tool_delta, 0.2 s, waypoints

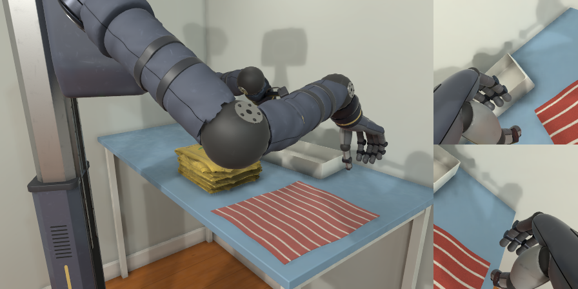R 328 289 759, 11 99 7, 80 -13 59, 36, tips 15 21 125, 21 72 125, 4 72 125, -12 73 122, -28 75 109. L 201 290 946, 10 99 7, -83 13 -55, 38, tips 15 -20 124, 21 -73 125, 4 -74 125, -13 -74 121, -28 -76 109. Base. Camera 442, -1 30 95, 100 2 0

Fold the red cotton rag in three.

R492508529501500501499t500500500i500500500m500500500r500500500l500500500 L511493528499500499499t500499500i500500500m500500500r500499500l500501500 B500500500
